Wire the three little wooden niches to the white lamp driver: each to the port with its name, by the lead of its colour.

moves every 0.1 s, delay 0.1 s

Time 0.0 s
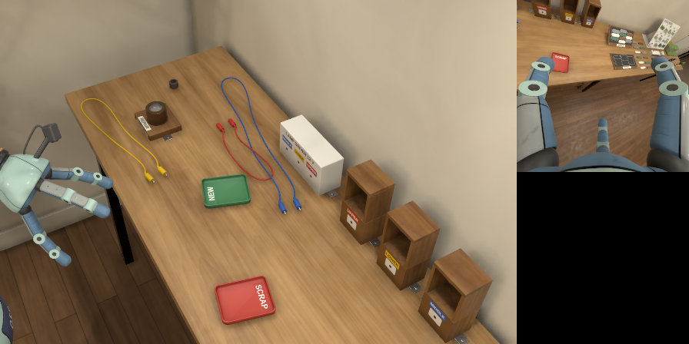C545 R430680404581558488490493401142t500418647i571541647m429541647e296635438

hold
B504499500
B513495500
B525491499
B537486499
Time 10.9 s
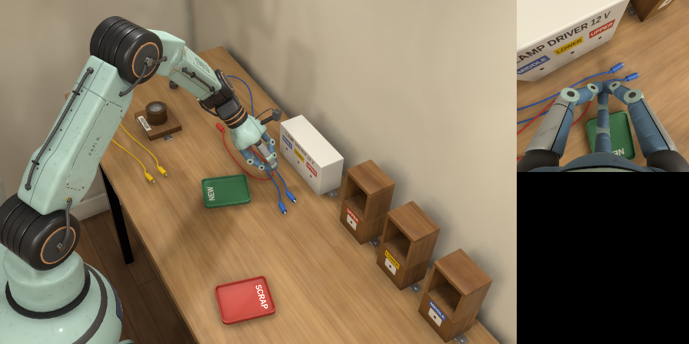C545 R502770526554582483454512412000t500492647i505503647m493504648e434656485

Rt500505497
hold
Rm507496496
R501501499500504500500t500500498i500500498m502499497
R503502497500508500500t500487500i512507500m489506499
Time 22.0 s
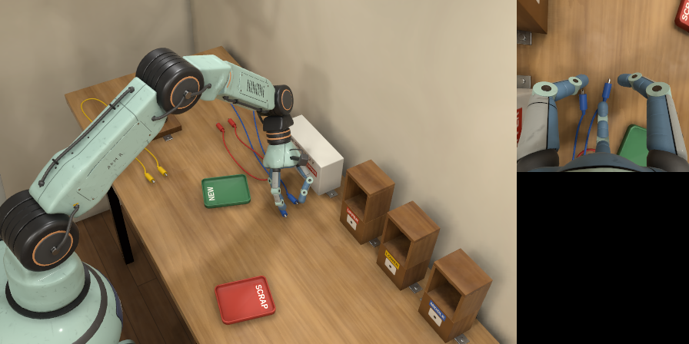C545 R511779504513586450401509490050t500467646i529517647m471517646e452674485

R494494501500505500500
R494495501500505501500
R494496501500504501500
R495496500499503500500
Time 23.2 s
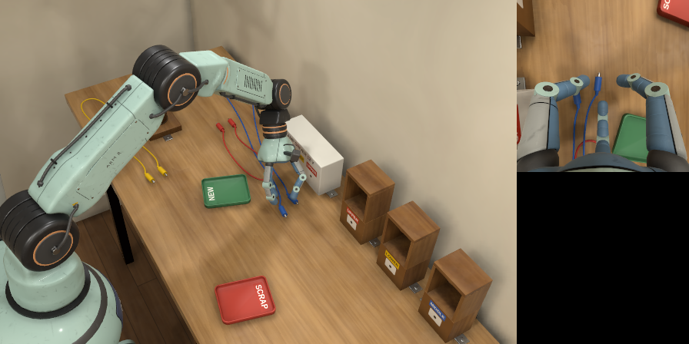C545 R507777504509585449400509496043t500471646i526515647m474515646e450672486

R497512500501495500500t500504500i496497500m503498500
R497513500t500504500i496497500m503498500
R498512500500499500500t500504500i495498500m503498500
R499511500t500504500i495498500m503498500
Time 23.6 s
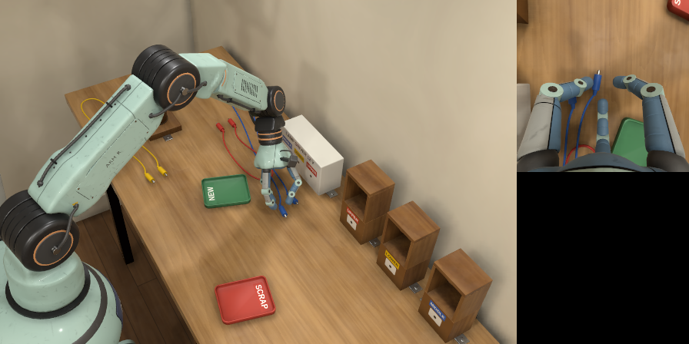C545 R506782504512586450401509492034t500476646i521512647m477513646e450674487

R500510500t500504500i495498500m503498500
R500508500t500504500i496497500m503498500
R500507499t500504500i496497500m502499501
R501508499t500504500i495497500m500499502
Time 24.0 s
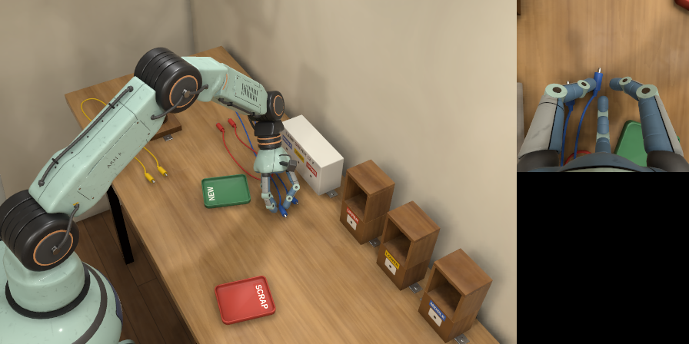C545 R505785504512586450401509492021t500481646i516509647m485510644e451675487

R501509499t500499500i495497500m499500502
R500510499i495497500m499499503
R500510498i495497500m498499503
R501508498i495497500m495501505
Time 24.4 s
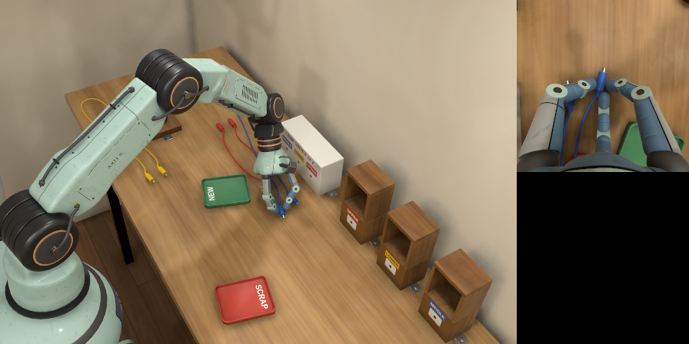C545 R505787505512586450401509492011t500480646i511506647m494506642e451677488

Ri495497499m495501505
Ri499500500m495500505
Rt500508497i487493492m502497499
Rt500522489i472484477m516488486
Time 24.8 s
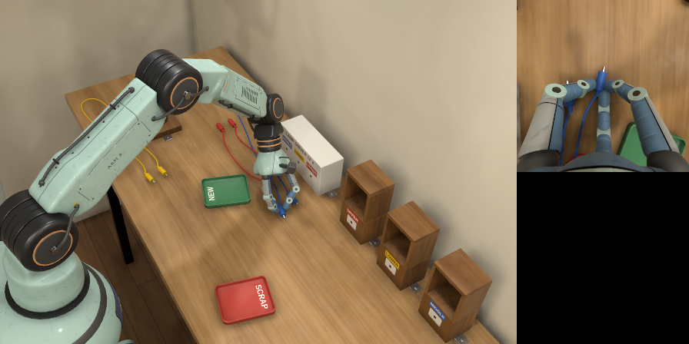C545 R506787505512586450401510492007t500480646i508504647m496504642e451677488

Rt500533479i461478459m528482471
Rt500534477i462478457m529481468
Rt500533478i463478458
hold
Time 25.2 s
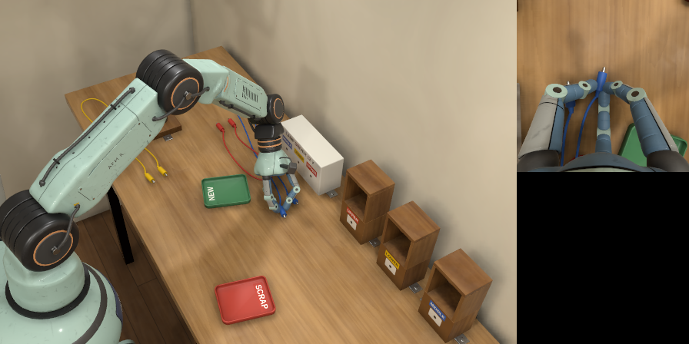C545 R506787505512586450401510492004t500482645i506504646m496504642e451677488

Rt500532479
Ri463478459
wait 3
R499491496499499501500
R500478493499497501500
R503473483498491500500t500529481i464479462m527482471
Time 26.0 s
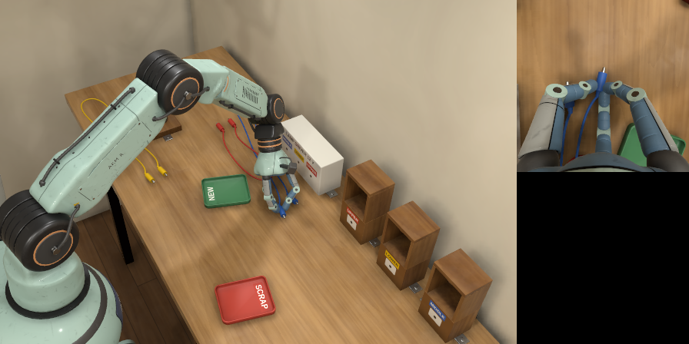C545 R506783503513585449401509490004t500483644i506504646m496505642e450673486

R505479473497486499500t500524486i469481471m522484479
R507486467496483500500t500522488i472482474m520486482
R507491465495483501500
R507493464496482501500
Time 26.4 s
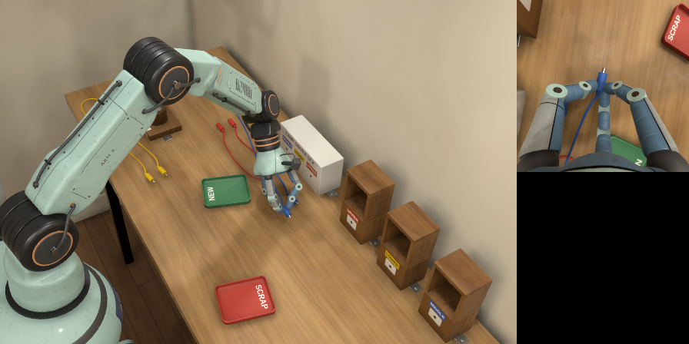C545 R509776492523583449405508469004t500483645i506504646m496505642e448663479

R508494463496482501500
R509494460496482501500
R511495456497482502500
R513496453497483503500
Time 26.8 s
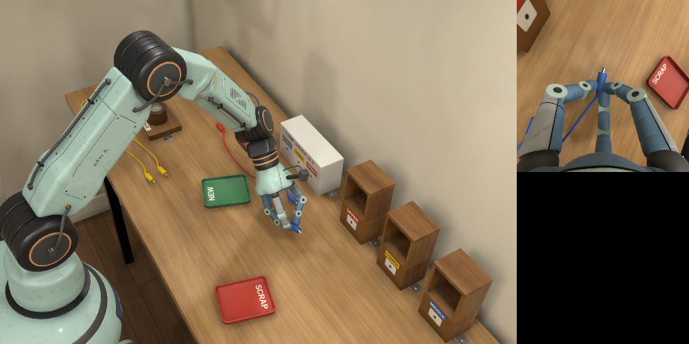C545 R514773472536581454419503441004t500483645i506504646m496505642e446654468

R516497451497484502500
R518498450498485502500
R518498450498486502500t500524486i470481471m522485479
R518499450498487502500t500523488i472482474m520486482
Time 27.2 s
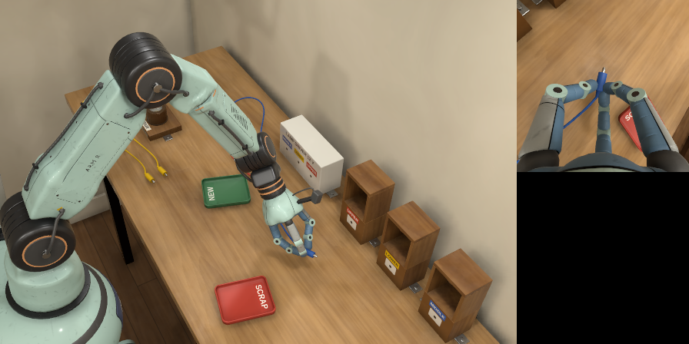C545 R521772453543581460433499426004t500483645i506504646m496505642e448649456

R519500450498488502500
R520500450498488502500
R520500451498488502500
R520500451498488501500
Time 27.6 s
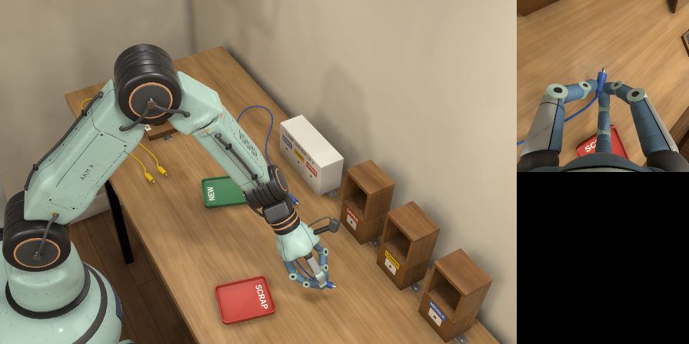C545 R529772432547582466448495415004t500483645i506504646m496505642e451649444

R521500452498487501500
R524501457498485501500t500524486i470481472m522485480
R528503466498484501500t500523487i472481474m520486482
R531504476497482501500t500524486i470480472m522485480
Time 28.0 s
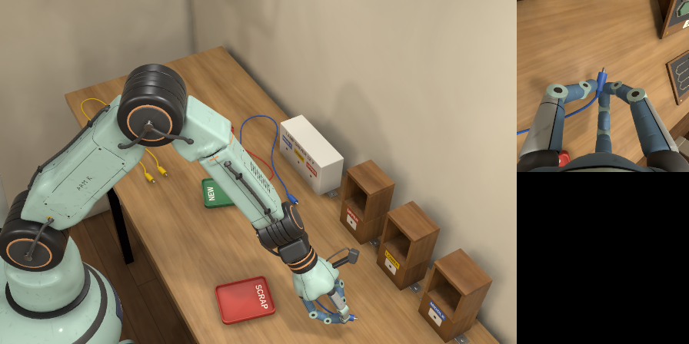C545 R540773412551582475467492406004t500483645i506504646m496505642e456652432

R531504486497482500500t500527483i467479466m525483475
R532504495497482500500t500530480i464477461m528481470
R533505500497482500500t500532478i463477458m529481468
R533505504497482499500t500531479
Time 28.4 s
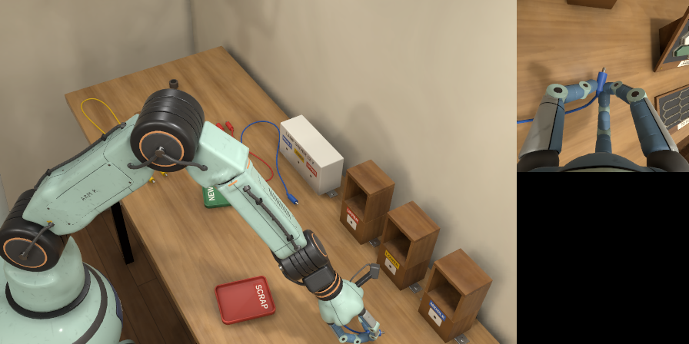C545 R555776408556582488498486401004t500483645i506504646m496505642e463659427

R532505506497482499500
R530504507497483499500
R527504506497486499500
R523503505497488499500t500529481i465477462m528481471
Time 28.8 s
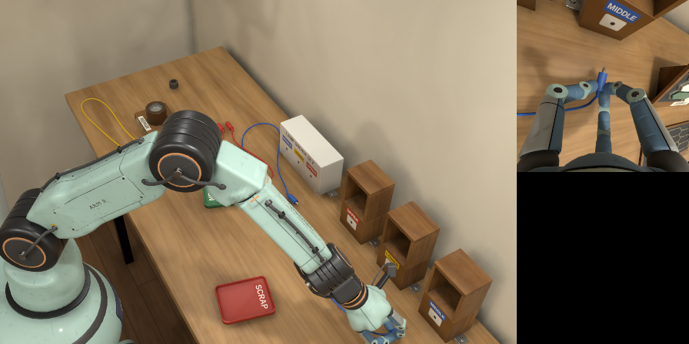C545 R568778410559581498522482404004t500483645i506504646m496505642e468667424

R518503504498491499500t500524486i470479471m523484479
R510501502499495499500t500522488i472481474m520486482
R503500501
hold
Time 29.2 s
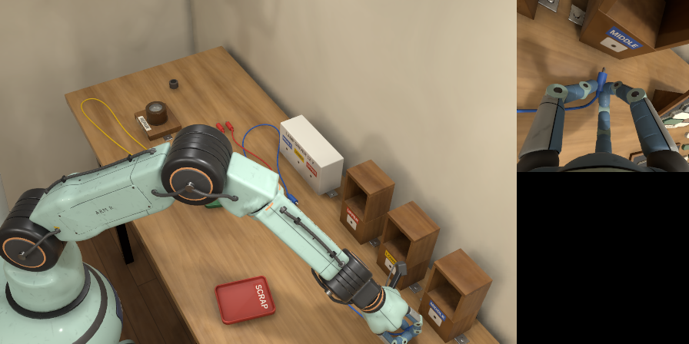C545 R572779412560580502530479407004t500483645i506504646m496505642e471670423

hold
R506498502501499498500
R511497503501498497500
R512498504
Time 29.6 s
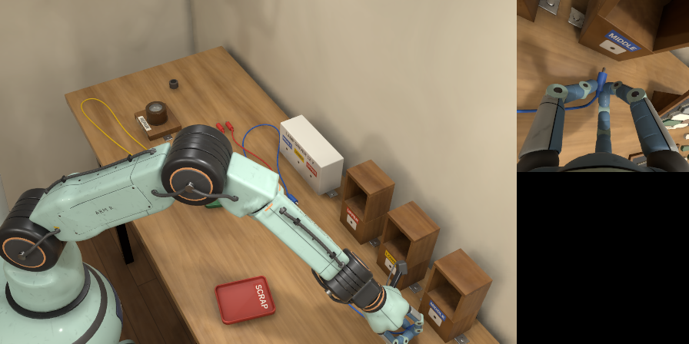C545 R574779412561579503531480407004t500483645i506504646m496505642e471671423

R512498505501499498500
R509499504
R507499503
R506500503
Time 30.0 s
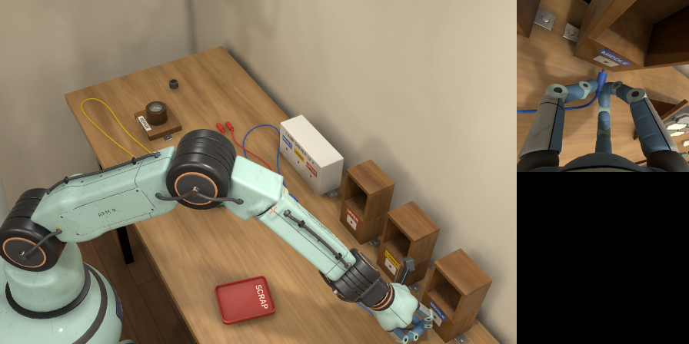C545 R579778414563578504532480407004t500483645i506504646m496505642e473674424

R505500503
R505500503
R506500503
R508500504t500526484i469478468m524484477
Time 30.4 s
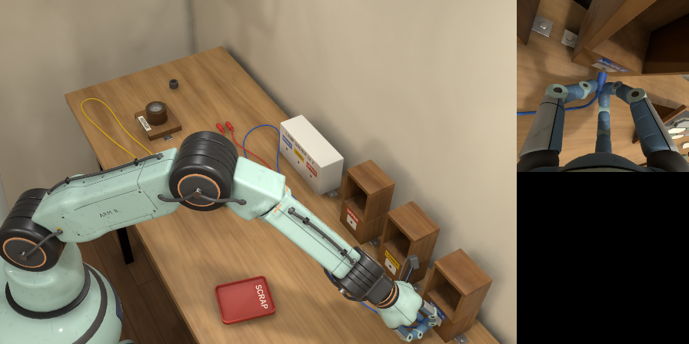C545 R580778415562578504531480407004t500483645i506504646m496505642e473675424

R510499505t500529481i467477463m527482472
R510499506t500531479i464476458m530480468
R511500506
R509500505t500531479i463477458
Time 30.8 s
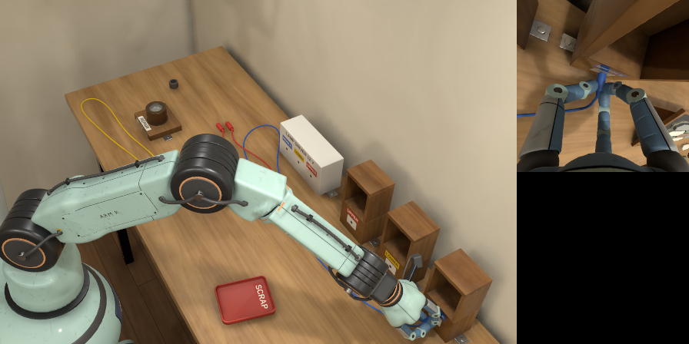C545 R582778416562578505532480407004t500483644i505504645m495505642e474677425

R507499504
R503500501
R499500499
R499500499
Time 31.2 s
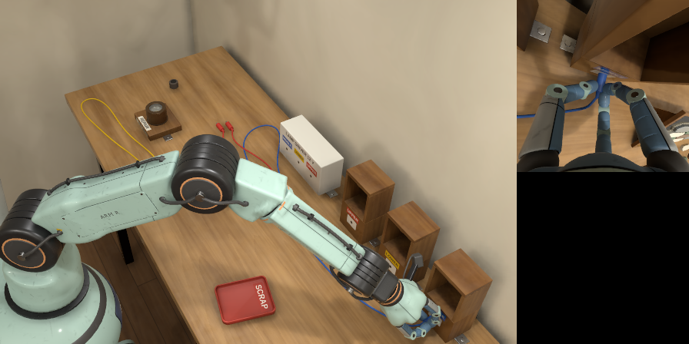C545 R582778416562578505532480407004t500483644i505504646m495505642e474676425

hold
Rt500528482i466479463m527482472
Rt500524486i470481471m523484479
Rt500517491i477486481m516488487
Rt500506497i491495495m506496496
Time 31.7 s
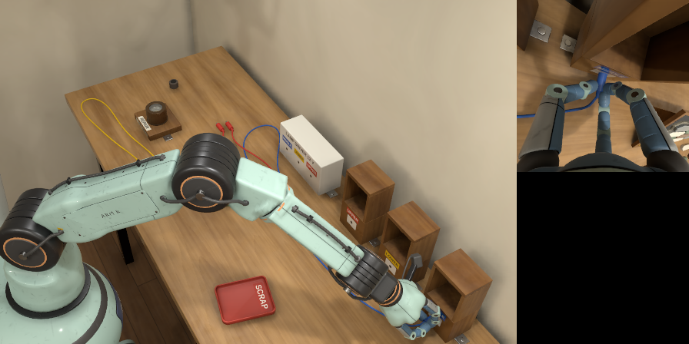C545 R582778416563578505532480407004t500483645i505505646m496505642e474676425

Rt500499500i501500500m499500500
Rt500497500i502501500m498502500
R500500500t500496500i503502499m496502500
Rt500482501i520511500m482509503
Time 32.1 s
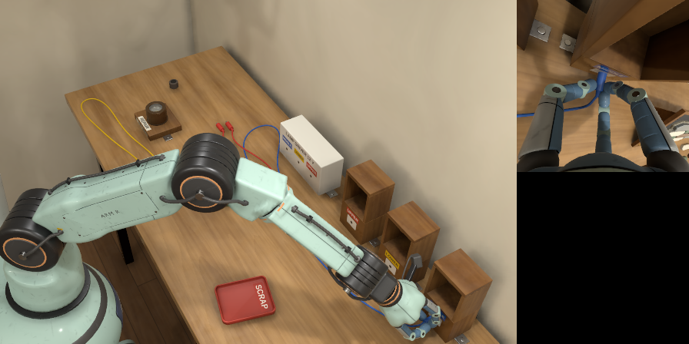C545 R582778416563578504532480407011t500479645i508506647m493507642e474676425

Rt500482501i520511500m481509504
Rt500490501m483508503
Rt500501501m490504502
Ri505502500
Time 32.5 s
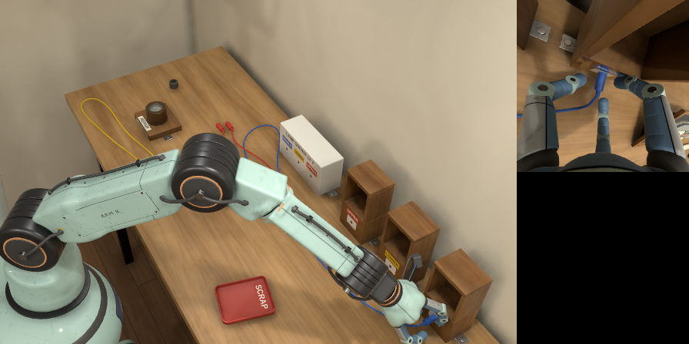C545 R582778416563578504531480407047t500464646i525516646m476515646e474676425

Rt500502500i505501500
Ri505501501
R500500500i506501501
R499500499
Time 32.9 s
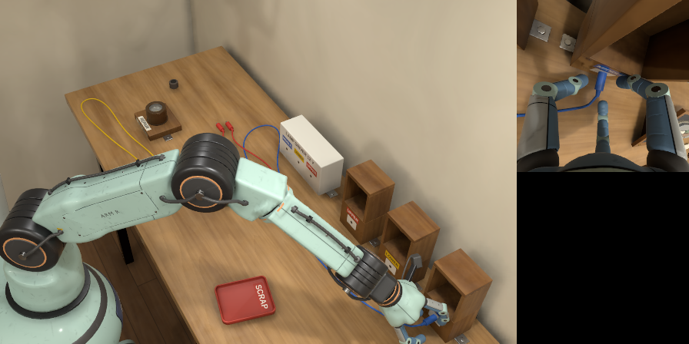C545 R582778416563578504531480407048t500467647i526516646m472516647e474676425

R497499498i507501501
R495496497
R493492496i504500501
R491486495i499500500
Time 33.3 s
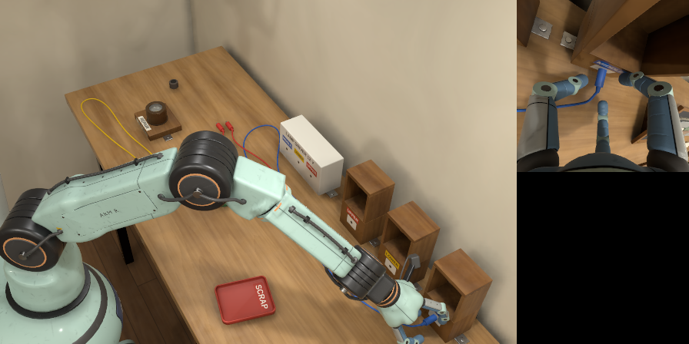C545 R580776415563578504531480407051t500467646i532517647m472516647e472673424

R489480495i497500500
R485477498501502500500
R482479504502505500500
R480488517505509501500
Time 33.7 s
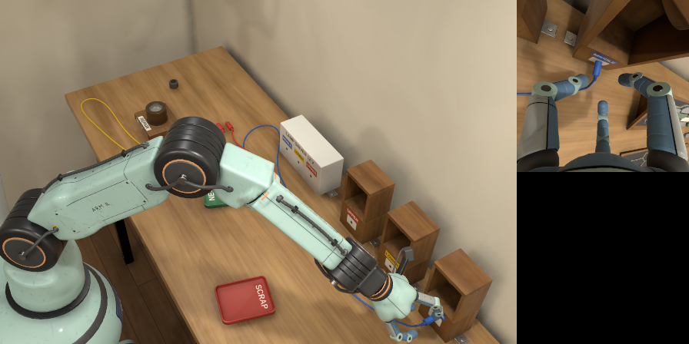C545 R574767414563577503528481406050t500467646i530517647m472516647e466664425

R478498529508513501500i499499500
R477503536507516500500
R476504539506518499500
R475504540505518499500
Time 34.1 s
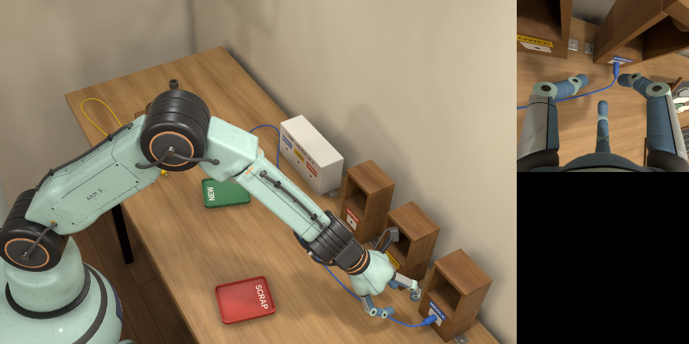C545 R563767431563577495502492400049t500467646i529516647m472516647e461657434

R473505541504518499500
R473504542505518500500
R473503542505517500500
R472502544505517499500
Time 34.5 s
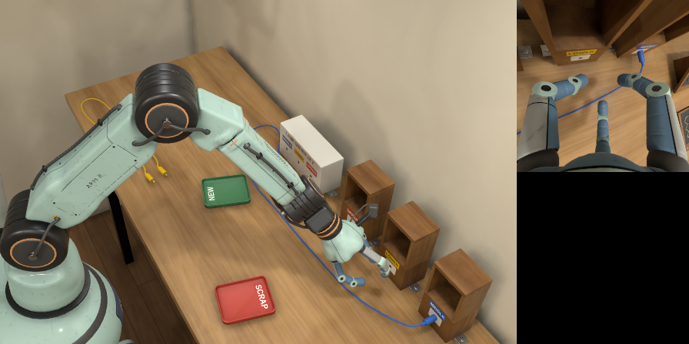C545 R551768449562577484476499403049t500467646i529516647m472516647e456654446

R471502545505518499500
R472501546504518499500
R473501545503518500500
R474502544503518500500
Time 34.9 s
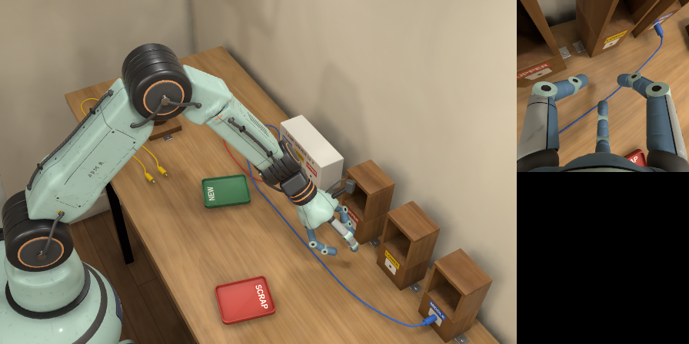C545 R540768466558577474453505412049t500467646i529516647m472516647e451653459

R473502544504518500500
R474502543504518500500
R475503541504518500500
R476505540504518501500
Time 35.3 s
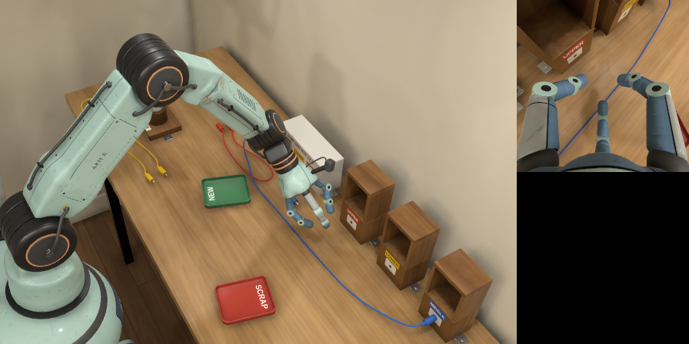C545 R527769484549579463431510428049t500467646i529516647m472516647e448657471

R477506540503518501500
R478507538503518502500
R479508536504518502500
R481508533504517503500
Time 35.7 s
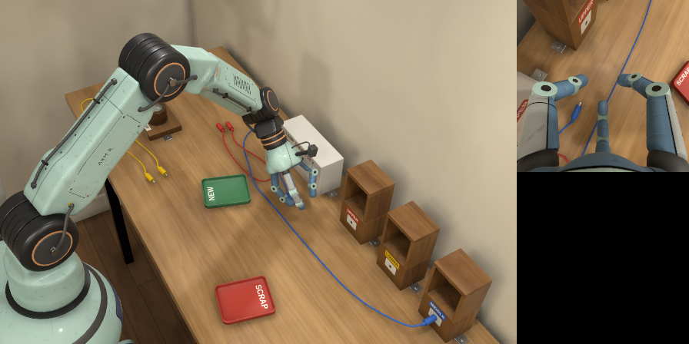C545 R517773501536582455414511450049t500467646i529516647m472516647e447664481

R483507529504515503500
R486506523503512503500
R490505517502509502500
R494503510
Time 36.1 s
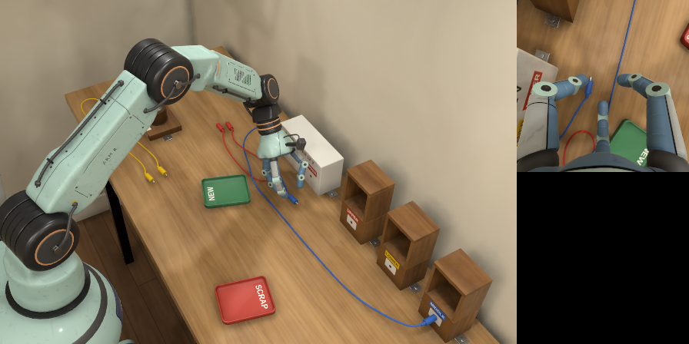C545 R510776512524585453406509469049t500467646i529516647m472516647e447671488

hold
hold
hold
R501500500
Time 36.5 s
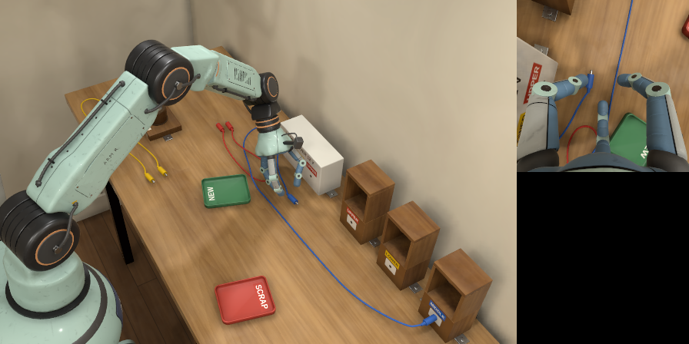C545 R509776512524585453406509469049t500467646i529516647m472516647e447671488

Rt500505500i495498500m505497500
R503504501
R505508502501499500500t500505500i495497500
R505511502501498500500t500505500i495497500m505497500
R504512502500498500500t500505500i496497500m505497500
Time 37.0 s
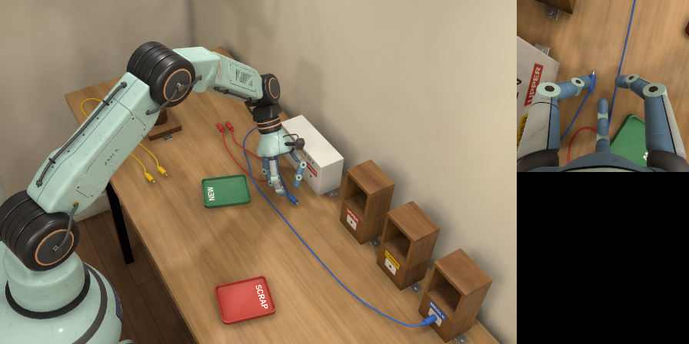C545 R511779513524586454406509467037t500473646i523513647m477513647e448673489

R503513502500498500500t500505500i495497500m505497500
R502512501t500505500i495497500m505497500
R500511500t500505500i495497500m505497500
R500509500t500505500i495497500m505497500
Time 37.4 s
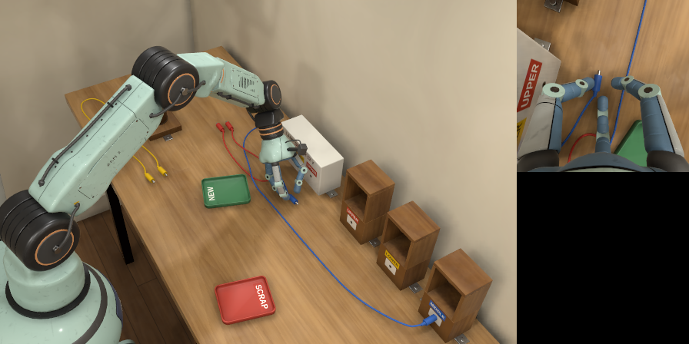C545 R512784513525586455407509466024t500479646i518510647m483510647e450677490

R500507500t500505500i495497500m505497500
R500507500t500505500i495497500m504497500
R500508500t500499500i495497499m503498500
R499509499i495497500m501499501
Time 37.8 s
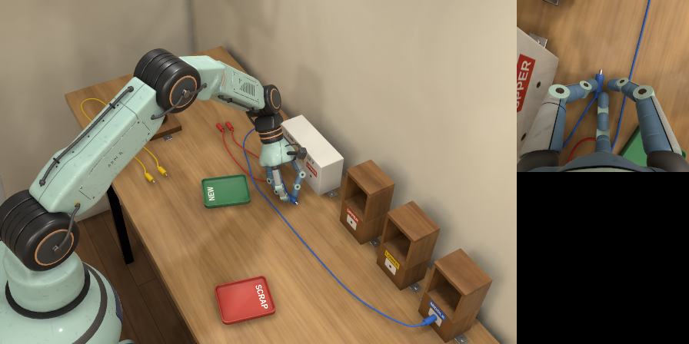C545 R512786514525586455407510466013t500483647i513507647m490507646e450678491

R499510499i495497500m497500501
R500509498i496498500
Ri495497499
Rt500507497i491495495m501497500
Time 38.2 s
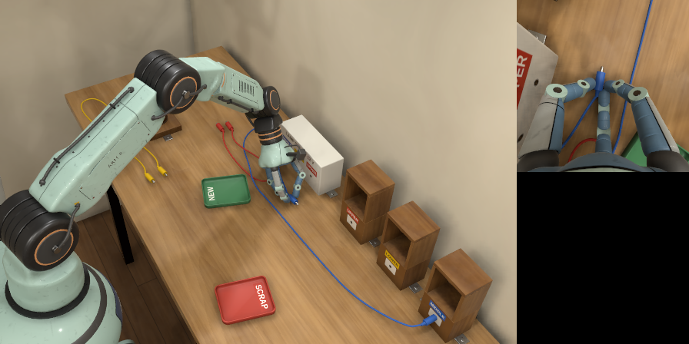C545 R512787514526586455407510466009t500479647i509505647m496505643e450679491

Rt500521490i475486481m517488488
Rt500533480i464480463m529481472
Rt500536475i461479456m532480465
Rt500535476i462479457
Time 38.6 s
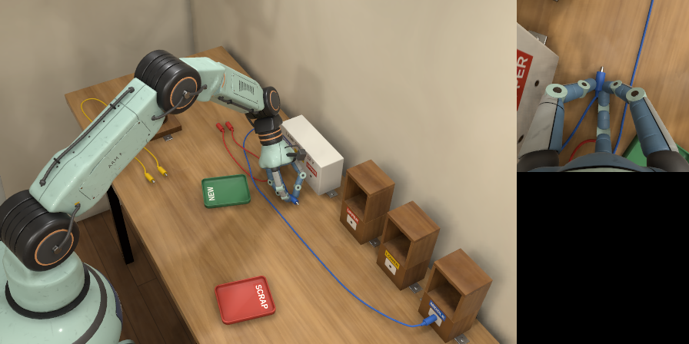C545 R512787514526585455407511466004t500481646i506503646m497504642e450679491

hold
Rt500534478
R499504498499500502500
R499491498
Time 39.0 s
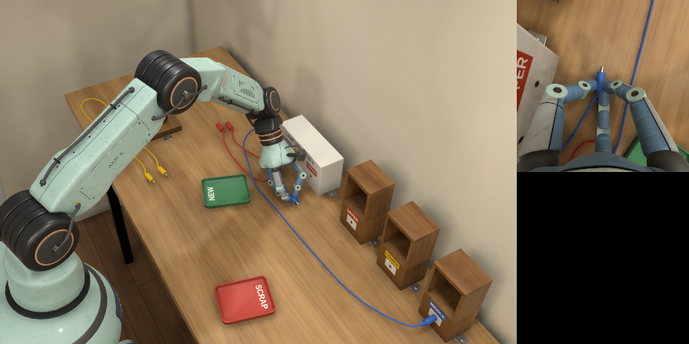C545 R512787514526585455407510466004t500482645i506503646m497504642e450679491

R498478499499497501500
R496474504500491500500t500531481i463479461m529480469
R493480509499485500500t500526486i468482470m524483477
R493488511499482500500t500524488i470483473m522484480
